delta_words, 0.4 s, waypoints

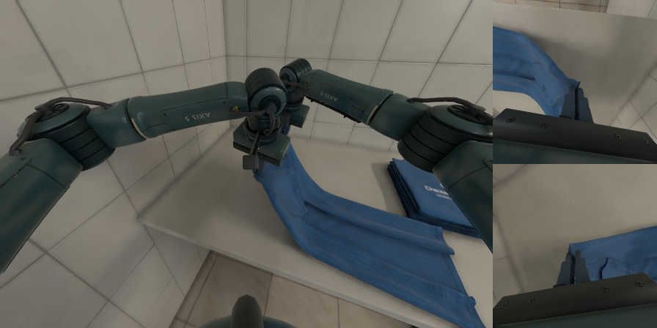R 127 272 549, 4 93 37, 88 14 -46, 5. L 31 275 355, 0 96 29, -87 -14 47, 3. Base. Head 0 36. Camera 1300, 0 59 81, 100 0 0

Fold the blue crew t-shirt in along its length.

R left 1 up 21 tipaway 0 open 1 L up 21 open 1 B500500500 E501500
